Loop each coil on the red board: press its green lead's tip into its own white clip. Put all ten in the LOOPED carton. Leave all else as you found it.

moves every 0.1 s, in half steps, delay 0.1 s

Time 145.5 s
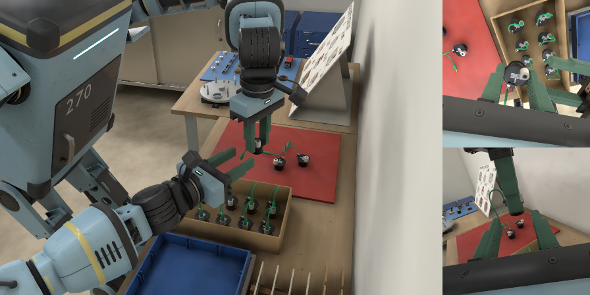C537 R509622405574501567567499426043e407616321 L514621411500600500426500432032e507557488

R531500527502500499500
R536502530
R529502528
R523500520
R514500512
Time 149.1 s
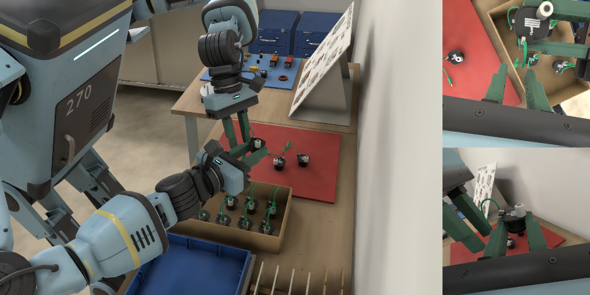C537 R517622413574500567567499426025e420615324 L507630423518595474418500443026e510559511

L506520495
L506520495e501508492
L504520495e500504490
L504518495
hold
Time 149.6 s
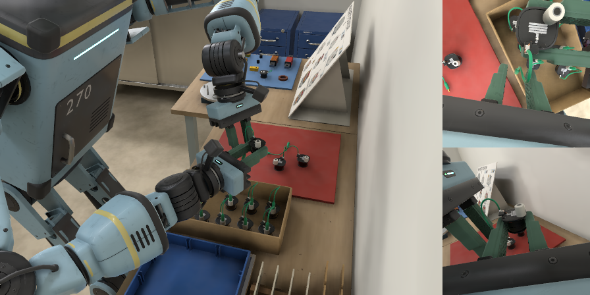C537 R517622413574500567567499426025e419615324 L508634421518595474418500443026e510561509

hold
L500500500
L500500500500502500474
hold
hold
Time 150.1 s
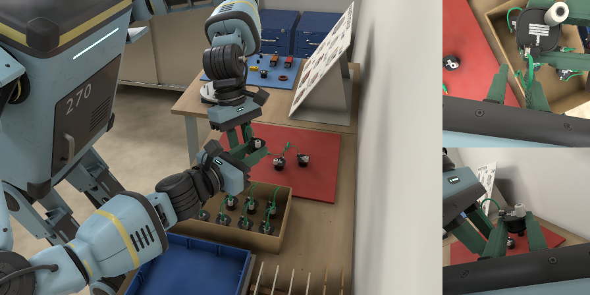C537 R517622413574500567567499426025e419615324 L508635421518595474417500444010e510562509

hold
hold
hold
L499482498498494497500
L496460498495488494500
L494436495490482490500
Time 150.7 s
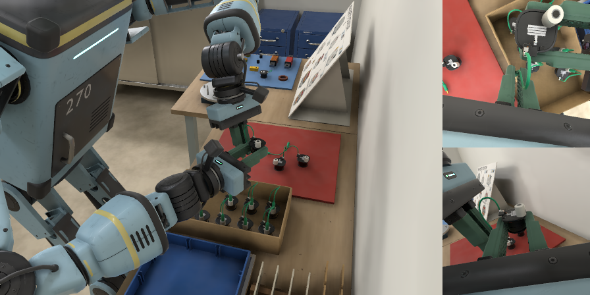C537 R517622413574500567567499426025e419615324 L508631421521594473420501440006e510559509

L494420492486478485500
L494414492485476484500e488448501
L496414488484474482500e487446493
L507432477485476484500e488460481
L523454464486478485500
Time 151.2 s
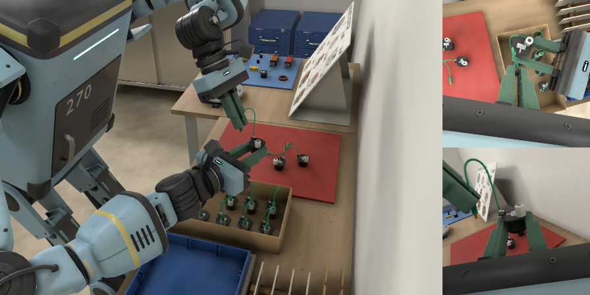C537 R517622413574500567567499426025e420615324 L507610417541585468436502424006e507547508

L534478456487480487500
L536494455489484489500
L527508466492490493500
L515514483
L505512494499498498500
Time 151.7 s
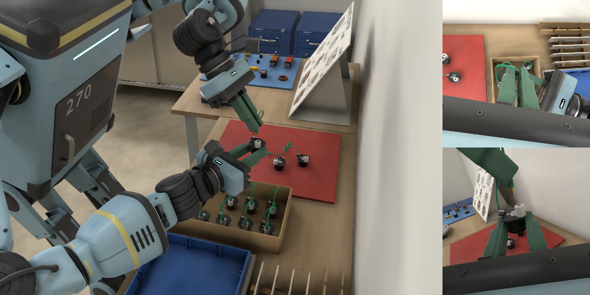C537 R517622413574500567567499426025e420615324 L515609408552579467446500416006e507549499

hold
hold
hold
L501504502499500498500
L502510503
L500512503499500498500
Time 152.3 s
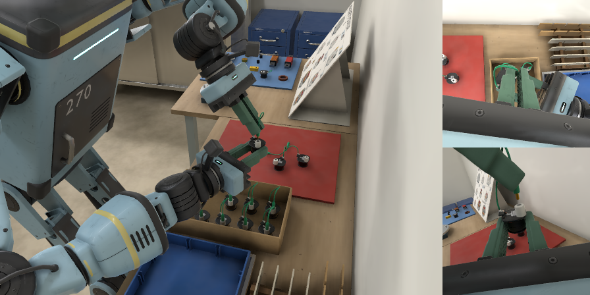C537 R517622413574500567567499426025e420615324 L515610408553578467446500416006e507550499

L498512501
L500520500e502504499
L500528500
L500534503
L500536503
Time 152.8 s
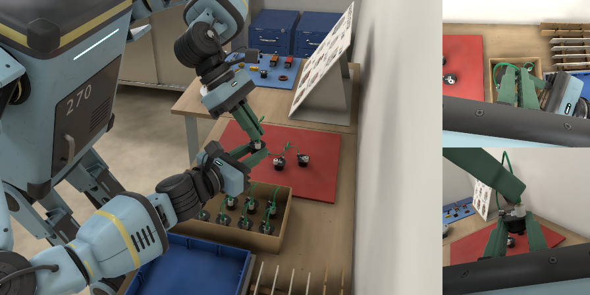C537 R517623412574501567567500426025e420615324 L515614408554577465446500416006e508552498

L500532503
L500524503
L500514503
L501504504
L501494504
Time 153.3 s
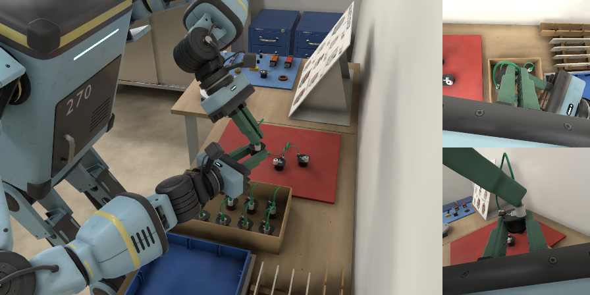C537 R517623413574501567567500426025e420615324 L515614408554576465446500416006e508552499

L500486503
L500490500
L500496500
hold
hold
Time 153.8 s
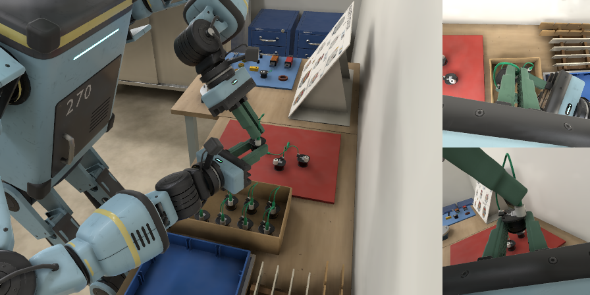C537 R517621413574499567567498426025e420615324 L515612408553578466446500416006e507551499

R499508498500500503518
hold
hold
hold
R497504500
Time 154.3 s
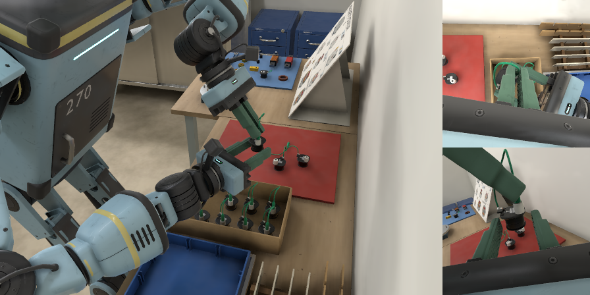C537 R517622413574500567567499426043e420615324 L515612408553578466446500416006e507551499

R486502488
R471500472
R454500450
R443502433 L497500500
R446502420 L484508502500502500500
